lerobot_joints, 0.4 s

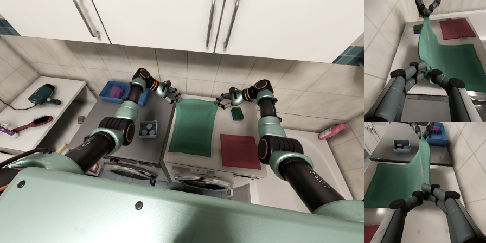R joints 44 6 46 53 -87 -10, 653 -118 1045, 10 75 -65, 99 1 15, 0, tips 0 -1 144, 12 0 144, -12 10 148. L joints 42 6 48 53 -87 -8, 652 116 1046, 11 -75 -65, -99 -1 -15, 0, tips 0 9 146, 12 -4 148, -12 -6 147. Torso joints 893. Base. Head 9 57. Camera 125 10 1640, 53 8 -84, 15 -99 0
{"right_j1.pos": 43.6, "right_j2.pos": 5.7, "right_j3.pos": 46.0, "right_j4.pos": 53.3, "right_j5.pos": -87.2, "right_j6.pos": -9.7, "right_grip.pos": 0, "right_thumb_x.pos": 0.0, "right_thumb_y.pos": -1.0, "right_thumb_z.pos": 143.9, "right_index_x.pos": 11.5, "right_index_y.pos": 0.1, "right_index_z.pos": 144.4, "right_middle_x.pos": -11.5, "right_middle_y.pos": 10.0, "right_middle_z.pos": 147.6, "left_j1.pos": 42.4, "left_j2.pos": 5.6, "left_j3.pos": 48.1, "left_j4.pos": 53.4, "left_j5.pos": -87.0, "left_j6.pos": -8.4, "left_grip.pos": 0, "left_thumb_x.pos": 0.0, "left_thumb_y.pos": 9.5, "left_thumb_z.pos": 145.8, "left_index_x.pos": 11.5, "left_index_y.pos": -4.4, "left_index_z.pos": 147.7, "left_middle_x.pos": -11.5, "left_middle_y.pos": -5.7, "left_middle_z.pos": 147.1, "t1.pos": 892.6, "forward.pos": 0.0, "left.pos": 0.0, "turn_left.pos": 0.0, "pan.pos": 8.6, "tilt.pos": 57.3}

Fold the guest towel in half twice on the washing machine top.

{"right_j1.pos": 34.2, "right_j2.pos": 5.6, "right_j3.pos": 60.8, "right_j4.pos": 53.7, "right_j5.pos": -88.0, "right_j6.pos": -6.9, "right_grip.pos": 0, "right_thumb_x.pos": 0.0, "right_thumb_y.pos": 23.4, "right_thumb_z.pos": 127.2, "right_index_x.pos": 11.5, "right_index_y.pos": -16.4, "right_index_z.pos": 134.6, "right_middle_x.pos": -11.5, "right_middle_y.pos": -15.1, "right_middle_z.pos": 134.3, "left_j1.pos": 33.4, "left_j2.pos": 7.2, "left_j3.pos": 61.6, "left_j4.pos": 55.5, "left_j5.pos": -88.1, "left_j6.pos": -6.8, "left_grip.pos": 0, "left_thumb_x.pos": 0.0, "left_thumb_y.pos": -20.4, "left_thumb_z.pos": 127.7, "left_index_x.pos": 11.5, "left_index_y.pos": 19.7, "left_index_z.pos": 133.2, "left_middle_x.pos": -11.5, "left_middle_y.pos": 17.6, "left_middle_z.pos": 133.9, "t1.pos": 892.5, "forward.pos": 0.0, "left.pos": 0.1, "turn_left.pos": 0.0, "pan.pos": 8.4, "tilt.pos": 57.3}
